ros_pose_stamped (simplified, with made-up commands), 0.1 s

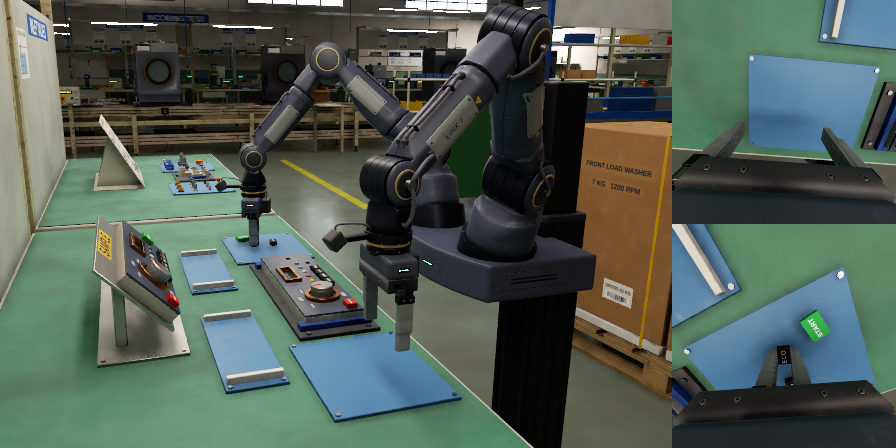R 479 -366 846, 0 0 -100, -34 -94 0, 17. L 439 435 920, 0 0 -100, 1 -100 0, 110. Base. Camera 795 1245 1302, -31 -92 -24, -95 32 1
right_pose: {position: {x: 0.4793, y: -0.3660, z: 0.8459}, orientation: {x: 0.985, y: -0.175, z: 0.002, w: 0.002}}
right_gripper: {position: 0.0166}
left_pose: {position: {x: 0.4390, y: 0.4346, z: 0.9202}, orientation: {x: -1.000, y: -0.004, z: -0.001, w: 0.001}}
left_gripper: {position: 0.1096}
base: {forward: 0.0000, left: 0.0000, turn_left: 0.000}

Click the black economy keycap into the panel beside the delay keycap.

right_pose: {position: {x: 0.4790, y: -0.3647, z: 0.8501}, orientation: {x: 0.984, y: -0.179, z: 0.001, w: 0.002}}
right_gripper: {position: 0.0086}
left_pose: {position: {x: 0.4391, y: 0.4346, z: 0.9201}, orientation: {x: -1.000, y: -0.004, z: -0.001, w: 0.001}}
left_gripper: {position: 0.1100}
base: {forward: -0.0002, left: -0.0002, turn_left: 0.000}
